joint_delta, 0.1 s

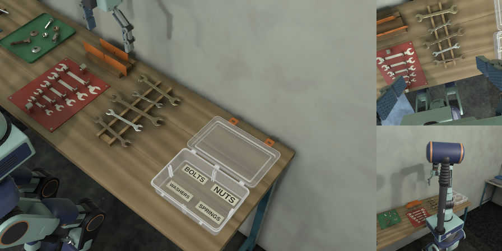R joints 16 4 -3 104 0 72 -19, 413 -129 1124, 0 0 -100, 0 -100 0, 138. Torso joints 347. Base. Camera -122 -856 1851, 47 40 -79, 64 -77 0

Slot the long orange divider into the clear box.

R502498499502502499497500 B515510502
